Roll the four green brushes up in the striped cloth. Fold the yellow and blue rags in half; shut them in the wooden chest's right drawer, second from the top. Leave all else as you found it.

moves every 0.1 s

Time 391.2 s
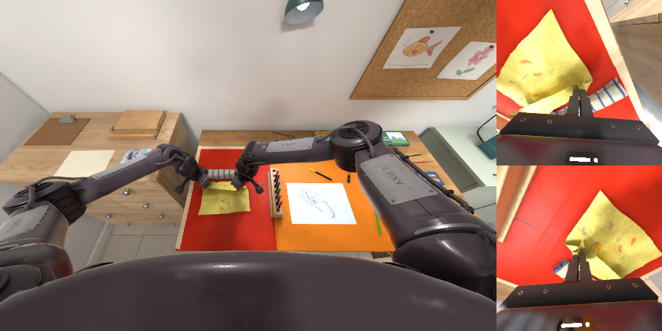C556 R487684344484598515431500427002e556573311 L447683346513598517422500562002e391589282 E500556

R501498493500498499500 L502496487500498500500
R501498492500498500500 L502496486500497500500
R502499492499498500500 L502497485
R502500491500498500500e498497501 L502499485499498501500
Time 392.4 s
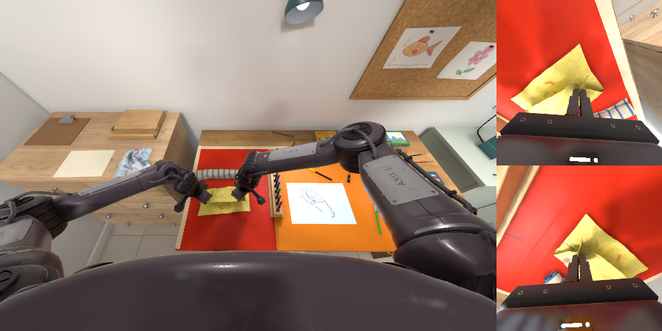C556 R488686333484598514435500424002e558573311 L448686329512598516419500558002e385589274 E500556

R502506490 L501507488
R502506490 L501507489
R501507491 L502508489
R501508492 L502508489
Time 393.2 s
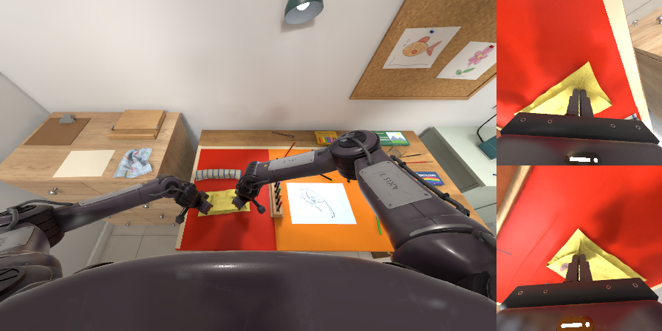C556 R488693327484598513434500424002e558578310 L449693321512598517419500559002e384591270 E500556

R501504498 L501504497
hold
hold
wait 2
L501500498
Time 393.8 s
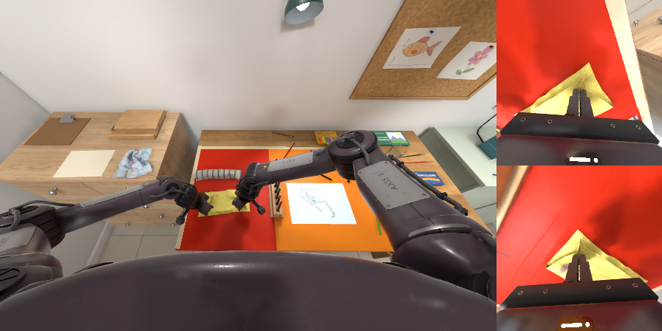C556 R488694326484598514435500424002e557578310 L449694321512598517419500558002e384592270 E500556

R502500498 L501500497
R502501497 L500501495
R502501497 L500501494
R502501497 L500501494
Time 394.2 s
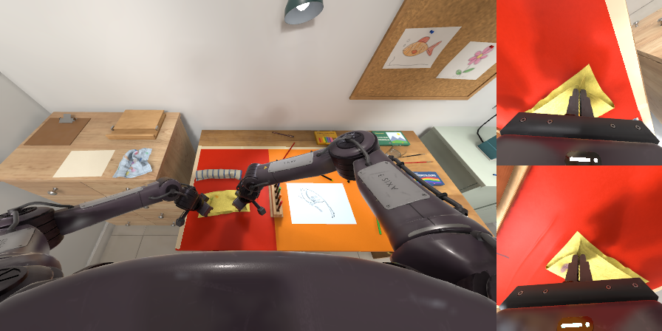C556 R489694326484598513435500424002e558578309 L449695319512598517419500558002e384592269 E500556

R502501497 L500501494
R502501497 L500501495
R502501498500500499500 L500500496
hold
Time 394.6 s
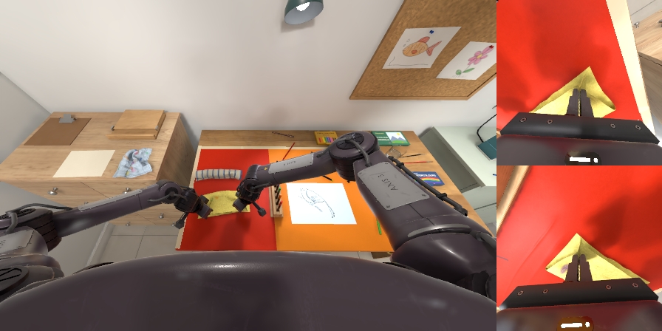C556 R489695325484598513434500424002e558579309 L449695317512598517419500558002e383592268 E500556

L500500499
hold
hold
R501499499500500500534 L500499499500500500534
hold
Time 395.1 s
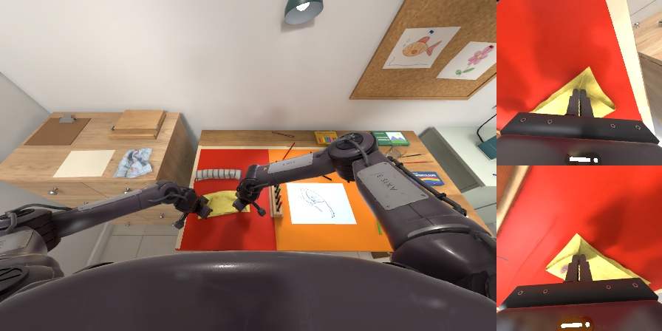C556 R489695325485598513434500425002e558579309 L448695317513598517419501558002e383592268 E500556

hold
hold
hold
hold
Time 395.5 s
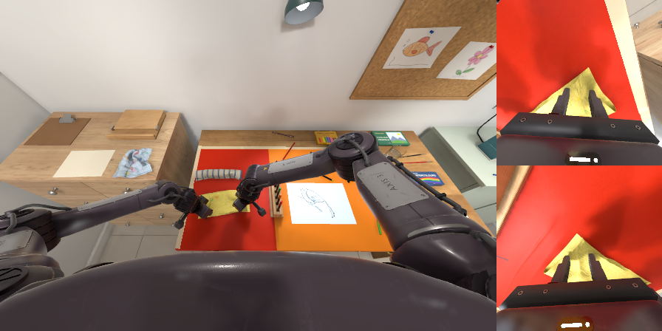C556 R489695325485598513434500425036e558579309 L448695317512598516419501558036e383592268 E500556

hold
hold
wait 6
R501495499 L501495499
R502490498 L500490498
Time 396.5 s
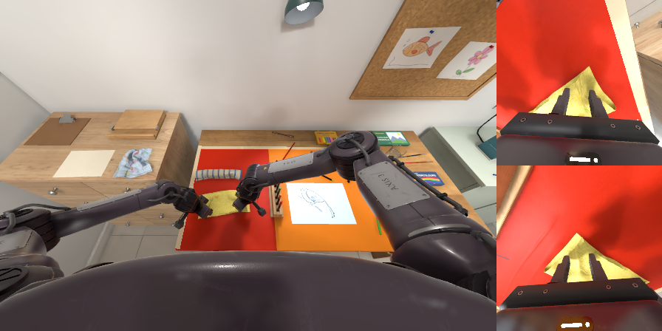C556 R489694325485598513434500425036e558579309 L449694317513598517419501558036e383591268 E500556

R502485498 L499485497e496492502
R502482497 L499482497
R503480497 L499480497
R503480496 L499480497
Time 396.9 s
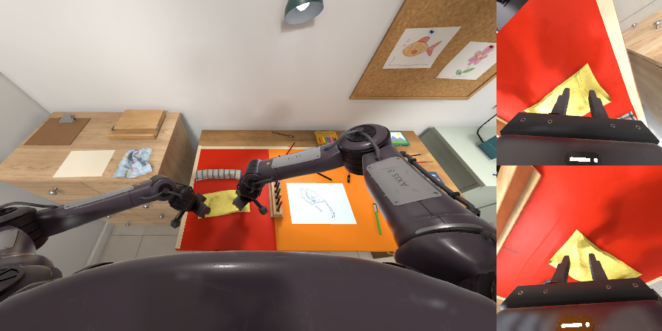C556 R490686324485598513434500424036e561574310 L448686316513598517419501559036e381587267 E500556

R502479497e505486503 L499480497
R502481497e504486503 L500481497
R502485498 L500484498
R502489498 L499489498
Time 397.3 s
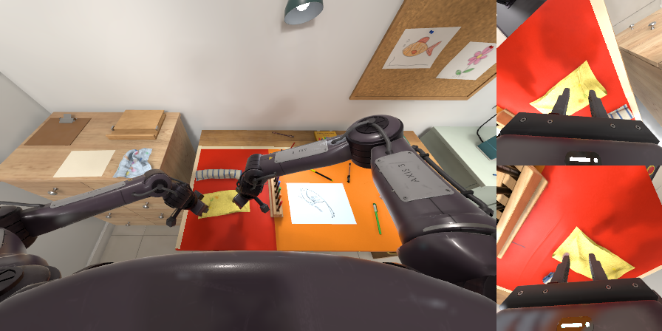C556 R491679323485598513434500424036e564569312 L447679316513598517419500558036e378584266 E500556

L500494498
R501498499
hold
hold
R502493499501500501494 L502493500501500500494
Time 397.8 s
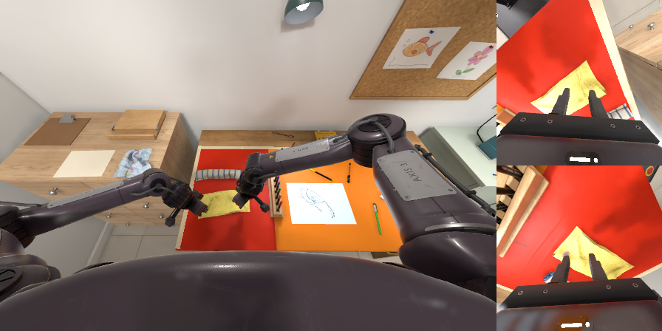C556 R491678323485598513434500424036e564569312 L447678315513598517419501558036e378583266 E500556

R503487500 L502486501
R504480502501501501500 L503480502501501500500
R505474502502502502500 L504474502502502499500
R507468503502503502500e514480500 L504468503502501499500
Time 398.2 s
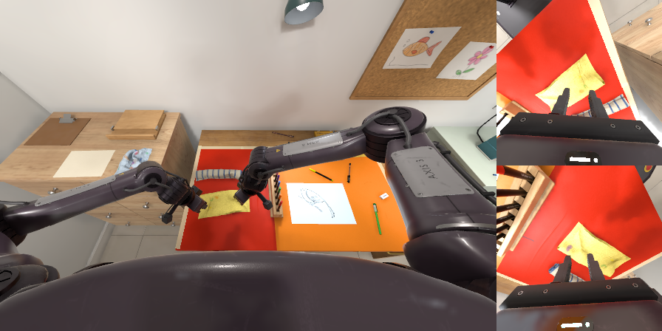C556 R492668324482597516433500426030e569564311 L448668316514597519420500560036e377581266 E500556

R509463503502503502500 L505463504503501498500
R513464503503503503500 L505464504503502498500
R519468503503503503500 L506467504502502498500
R525472503502503502500 L508472504502501498500
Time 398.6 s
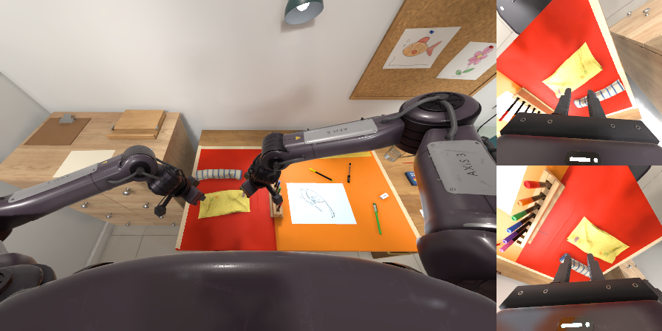C556 R499652326480596521429500429030e579555309 L450652319518596522421500561030e375576266 E500556

R529475503502503502500e531483485 L509476504503501499500
R533479502502503502500e534485483 L508478505503501499500
R535481501502502502500e537489478 L509480504502501498500
R536482501502502502500e538492473 L509482504502501498500
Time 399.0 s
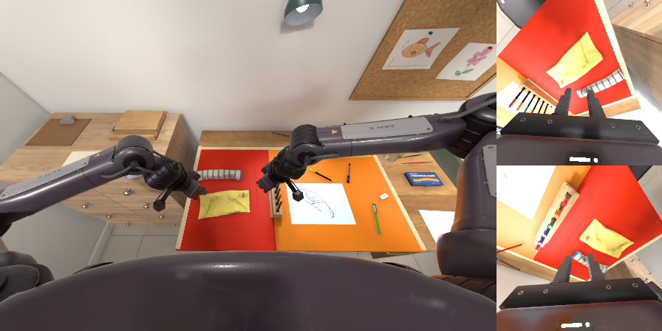C556 R513644327477594525427500432030e595549301 L453644321520594526422500563030e375574268 E500556

R536482502502503502500e535493471 L508483504503501498500
R532484501502502502500e531495471 L507483504502501498500e500496505
R526486501502502502500e524496475 L506486503502501499500
R520491500 L505490502501501499500
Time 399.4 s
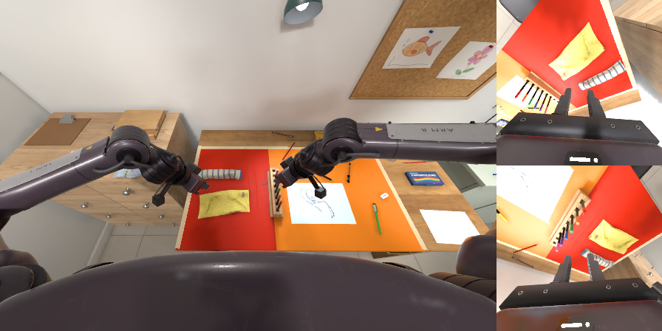C556 R526636328475593528424500435030e609546288 L456637323523593529423499564030e375572270 E500556

R514494500501501500500 L503493501501500499500
R507497500
hold
R499499499
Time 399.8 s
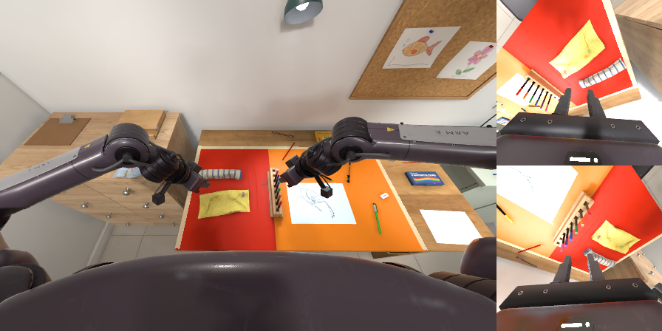C556 R529635328476593529424500435030e612546284 L457635324523593529423499564030e375572270 E500556

hold
L500499499
hold
B498503500
B492513500
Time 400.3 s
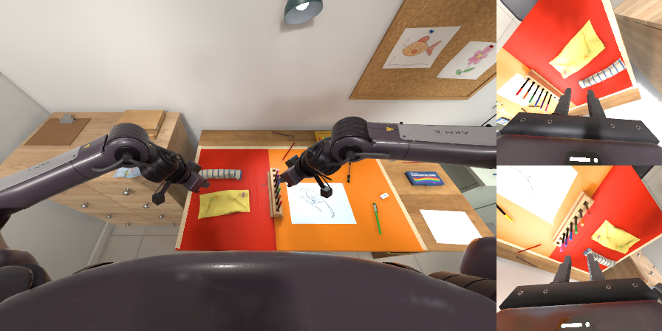C556 R529635328476593529424500435030e612546284 L457635323523593529423499564030e374572270 E500556

B484526500
B477537500
B472544501
B472545501
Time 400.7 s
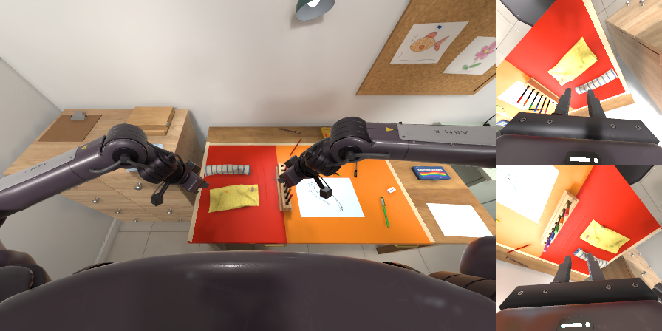C556 R528635328475593529424500435030e611546284 L456635323523593529423499564030e373571269 E500556

B474541500
B480532500
B488520500
B496508500
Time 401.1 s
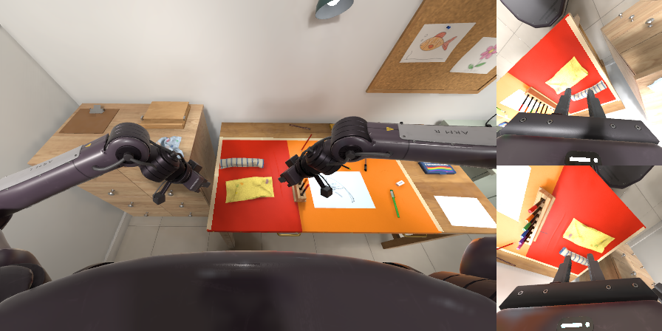C556 R530635330476593529424501435030e615546286 L458635325524593529423500564030e378572272 E500556

B500506500
B501514500
B501526499
B500537500
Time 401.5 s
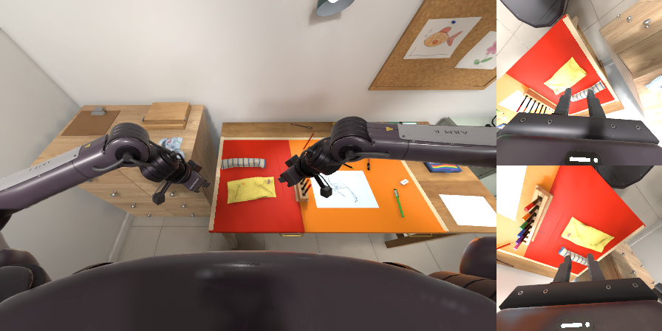C556 R528636328475592529424499435030e609546284 L455635323523593529423499564030e371572270 E500556

B499545500
B499551500
B500555499
B500557499
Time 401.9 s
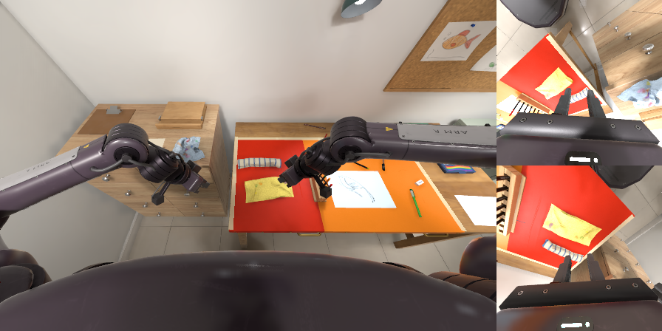C556 R529635329476593529424500435030e612546285 L457635324524593529423499564030e375572270 E500556

B500557499
B500555500
B500551500
B500546500
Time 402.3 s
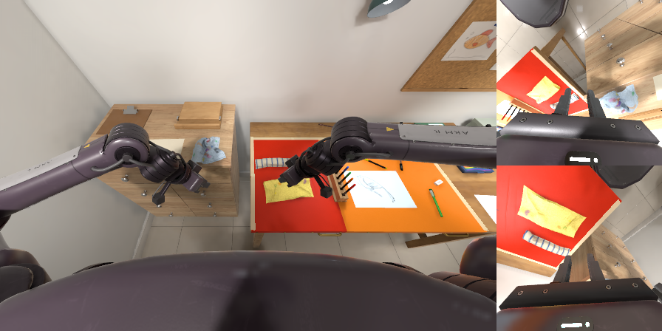C556 R529635328476593529424500435030e613546285 L457635324524593529423500564030e376572270 E500556

B500538500
B500529500
B500519500
B500509499
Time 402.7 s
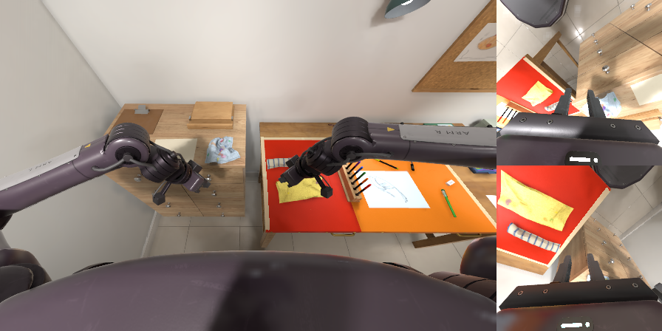C556 R530635329476593529424501435030e614546284 L458635324524593529423500564030e377572271 E500556

B503507500
B510515500
B519527500
B526538500
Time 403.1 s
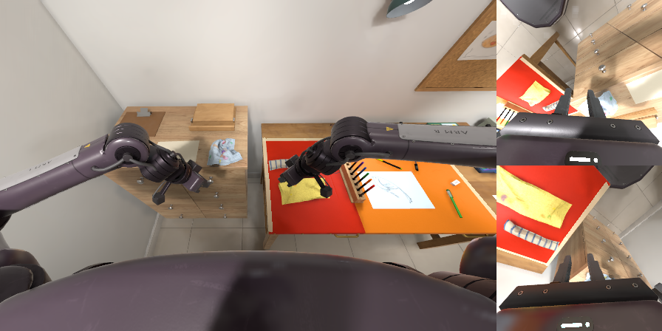C556 R528635330475592529424500435030e609546287 L455635325523593530423498564030e372572272 E500556

B530545500
B530546500
B527541500
B522533500
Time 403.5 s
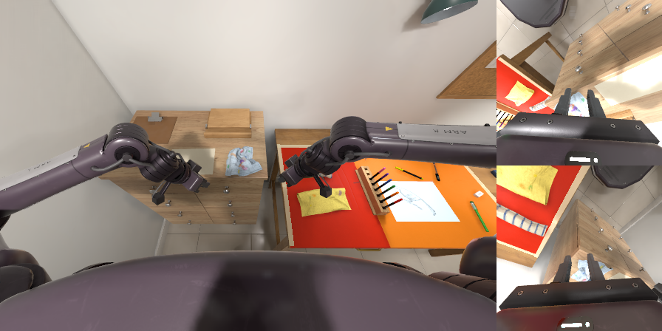C556 R530635328476593529424500435030e614546283 L457636323524593529423500564030e377572269 E500556

B515522500
B506509500
hold
hold
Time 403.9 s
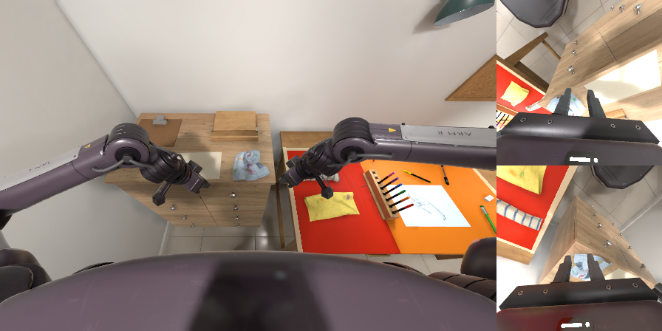C556 R530635328476593529424500435030e614546283 L458635323524593529423500564030e376572270 E500556

hold
hold
hold
hold
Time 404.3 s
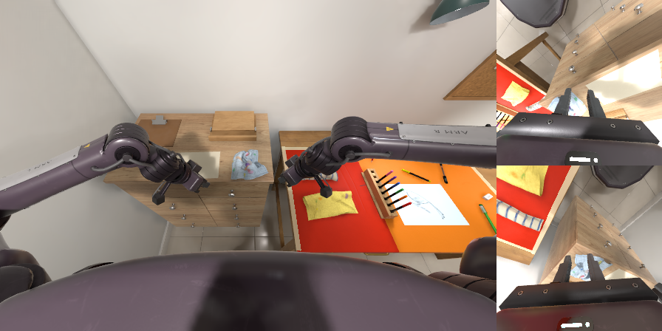C556 R529635329476593529424500435030e612546285 L457635324523593529423499564030e375572270 E500556

hold
hold
hold
R499500502500499500500 L504500502500501500500
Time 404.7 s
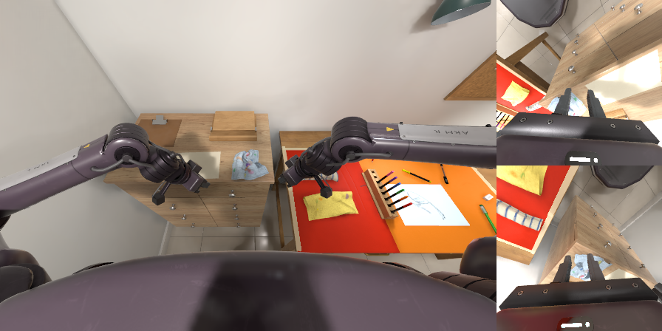C556 R529635328476593529424500435030e612546285 L457635324523593529423499564030e375572270 E500556

R496502507499497499500 L507502507499503501500
R494504511499495498500 L510504511499504501500e512502519
R492505514499494498500 L513505514499505502500e513499523
R490506518498492498500 L517505517498506502500e519497529
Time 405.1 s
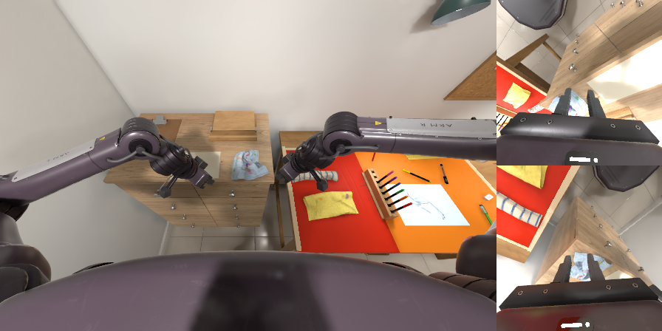C556 R526637333476594526428501430030e608545290 L461637328523594526427499568030e379572277 E500556

R489506521497491498500 L520506520498507502500e523497531
R489506522498490497500 L521507522498508503500e525494532
R489507522498490497500 L521507522498508503500e526495530
R489507522498490497500 L521506522498508502500e528495528
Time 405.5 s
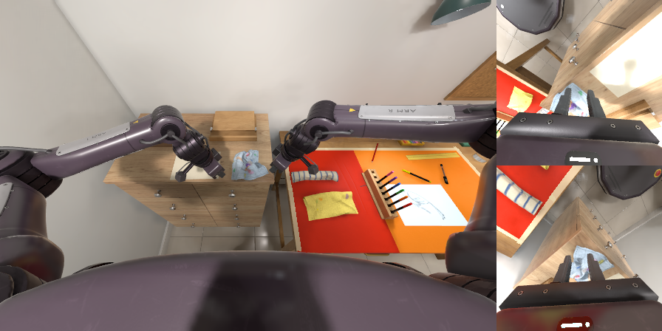C556 R521641343477595518440501420030e598545298 L470641338522595520435499576030e389570291 E500556

R489506521498491498500 L520507520498508502500e528492526
R490505518498492498500 L517505518498507502500e527494522
R492505515499493498500 L514504515499506502500e524497517
R494503511500495498500 L511503510499504502500
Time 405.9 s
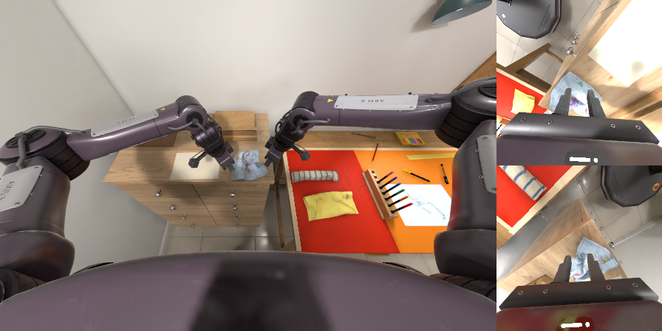C556 R517643352478597512451500413030e588546304 L478643347521597514445500583030e400568300 E500556

R496501506500497499500 L508501506499502501500
R498500503500498500500 L504500502500501500500
hold
hold
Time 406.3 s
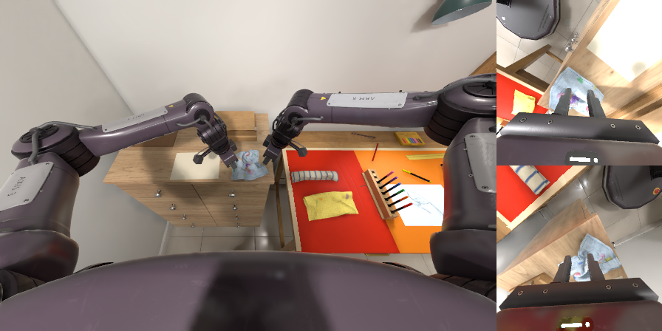C556 R515644354478597511454500411030e586546306 L480644349520597513446500584030e403568302 E500556

hold
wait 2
L499500499
hold
hold
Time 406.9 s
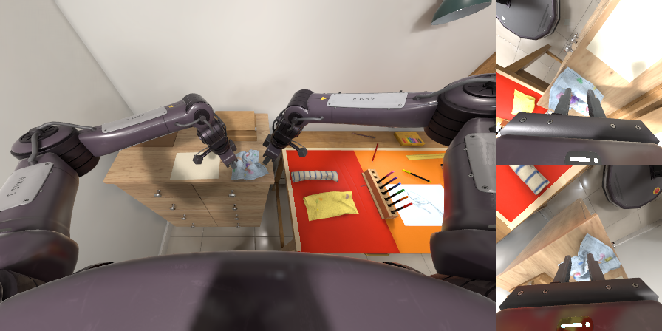C556 R515644354478597511454500411030e586546306 L480644349520597513446500584030e403568302 E500556

hold
R497503497500499499500 L501503498
R495507495500498499500 L503507497500499500500
R493511493499496499500 L505511496499498501500
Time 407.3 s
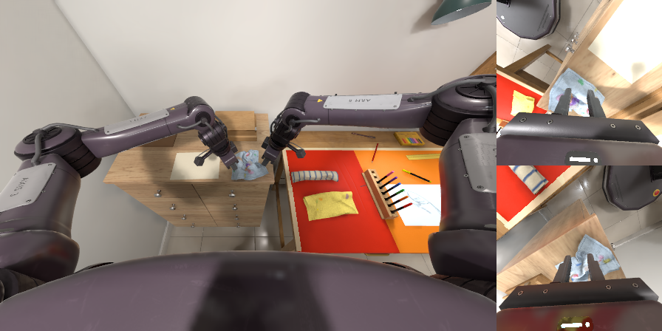C556 R514646353479597511456500410030e585547306 L481647348520597513445500584030e404569302 E500556

R491514491499495499500 L507513496499498501500
R491514492500495499500 L507514496500498501500
R493513493500496500500 L505513496500498500500
R495512494500498500500 L504512496
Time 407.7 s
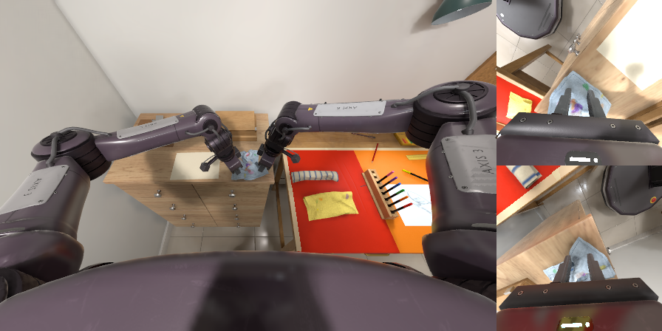C556 R511653350479597508462500407030e581550308 L483653347519597513443501582030e407572302 E500556

R496511496500499500500 L502511498500499500500
R498511497500499500500 L501510498
R499510498 L501509498
R500507499 L501507499
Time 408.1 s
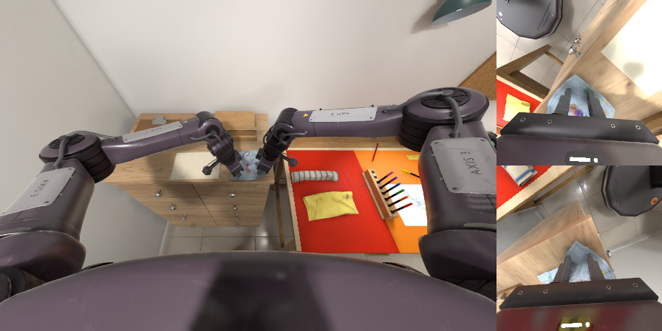C556 R509658350479598508463500407030e579553309 L484658347519597513442500582030e408574302 E500556

R500504499 L500504499
L500502498
R500500498
L500499499
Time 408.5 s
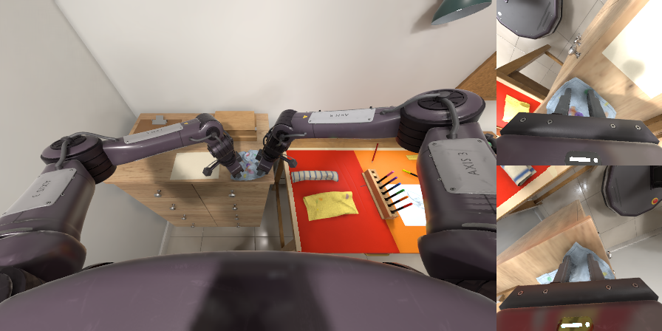C556 R509659349479597508463500407030e579554309 L484659347519597513442500582030e408575302 E500556

hold
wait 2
L500500499
R500501499
L500501498
